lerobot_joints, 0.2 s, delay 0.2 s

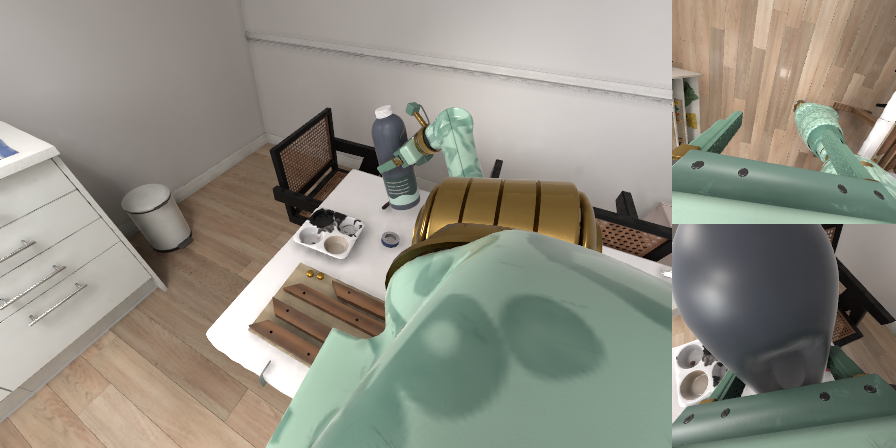R joints -8 38 69 90 84 -95 -13, 287 -740 941, 65 -25 -72, -23 -96 13, 88. L joints 7 135 0 104 163 -94 38, 386 432 1182, 0 0 -100, 0 -100 0, 110. Torso joints 325. Base. Head -62 45. Camera 109 -72 1363, 33 -62 -71, -88 -47 0
{"right_j1.pos": -8.4, "right_j2.pos": 38.4, "right_j3.pos": 69.1, "right_j4.pos": 89.6, "right_j5.pos": 83.9, "right_j6.pos": -95.1, "right_j7.pos": -13.3, "right_grip.pos": 80, "left_j1.pos": 6.6, "left_j2.pos": 135.4, "left_j3.pos": -0.4, "left_j4.pos": 104.2, "left_j5.pos": 162.6, "left_j6.pos": -94.2, "left_j7.pos": 38.1, "left_grip.pos": 100, "t1.pos": 325.2, "forward.pos": 0.0, "left.pos": 0.0, "turn_left.pos": 0.0, "pan.pos": -61.7, "tilt.pos": 45.4}

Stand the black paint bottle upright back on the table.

{"right_j1.pos": -10.7, "right_j2.pos": 33.7, "right_j3.pos": 81.1, "right_j4.pos": 85.3, "right_j5.pos": 97.3, "right_j6.pos": -95.2, "right_j7.pos": -27.2, "right_grip.pos": 76, "left_j1.pos": 6.6, "left_j2.pos": 135.3, "left_j3.pos": -0.5, "left_j4.pos": 104.2, "left_j5.pos": 162.5, "left_j6.pos": -94.2, "left_j7.pos": 38.0, "left_grip.pos": 100, "t1.pos": 325.3, "forward.pos": 0.0, "left.pos": 0.0, "turn_left.pos": 0.0, "pan.pos": -61.7, "tilt.pos": 45.4}
